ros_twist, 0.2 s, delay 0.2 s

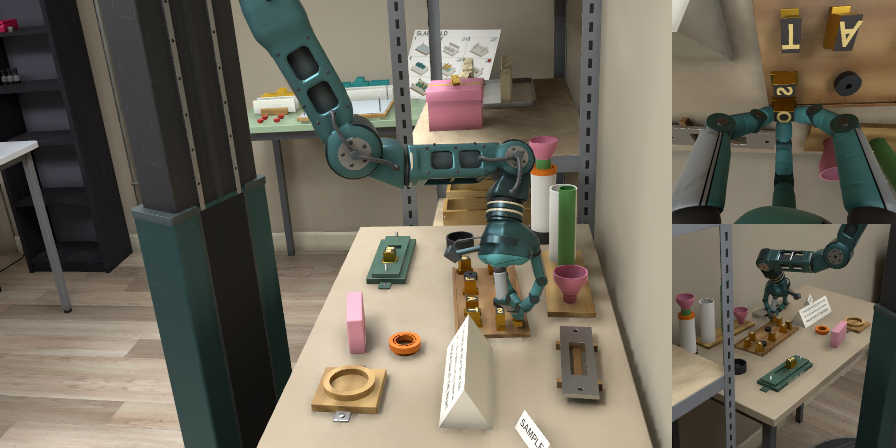R 410 202 50, 19 10 -98, 3 99 11, 11, tips 0 -20 152, 17 10 152, -2 1 150. Base. Camera 850 -805 647, -59 72 -36, 79 60 -10

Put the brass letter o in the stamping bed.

twist: {linear: {x: -0.101, y: 0.057, z: 0.102}, angular: {x: 0.23, y: -0.36, z: 0.38}}
gripper: {position: 0.000}
thumb: {thumb_x: 0.000, thumb_y: 0.008, thumb_z: -0.004}
index: {index_x: -0.009, index_y: -0.010, index_z: -0.004}
middle: {middle_x: 0.012, middle_y: -0.008, middle_z: -0.011}
cmd_vel: {linear: {x: 0.000, y: 0.000}, angular: {z: 0.00}}
